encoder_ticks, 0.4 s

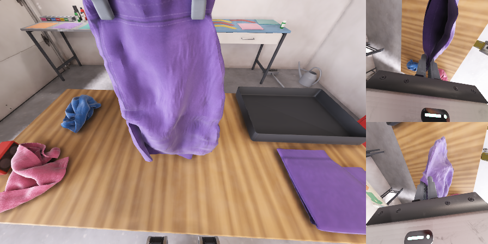R joints 135 17 -89 92 114 -99 -12, 388 -23 482, 34 -2 -94, -94 3 -34, 5. L joints 130 35 -84 101 111 -104 -22, 392 120 481, 33 -1 -94, -94 3 -33, 7. Torso joints 447. Base. Head 0 48. Camera 119 0 519, 67 0 -74, 0 -100 0
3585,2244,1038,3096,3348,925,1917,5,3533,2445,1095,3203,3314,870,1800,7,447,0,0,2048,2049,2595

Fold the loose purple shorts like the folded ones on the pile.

3579,2244,1045,3090,3342,932,1895,4,3537,2456,1095,3211,3313,869,1819,5,448,0,0,2048,2049,2595
